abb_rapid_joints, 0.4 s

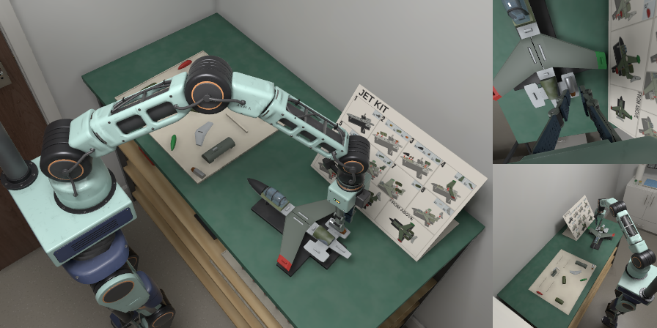R joints 30 58 -18 67 19 53 31, 531 -419 106, 7 -6 -100, 99 14 6, 24. Torso joints 455. Base. Camera -74 -754 1203, 38 47 -80, 78 -62 0
MoveAbsJ [30.2,57.6,-17.8,67.4,18.9,52.7,31.5], vmax, fine, tool0;
g_MoveTo 24.3;
Set_torso [455.3];
Set_base [0.0,0.0,0.0];

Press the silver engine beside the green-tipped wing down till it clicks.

MoveAbsJ [30.3,58.1,-17.7,67.2,19.0,52.4,31.5], vmax, fine, tool0;
g_MoveTo 0.3;
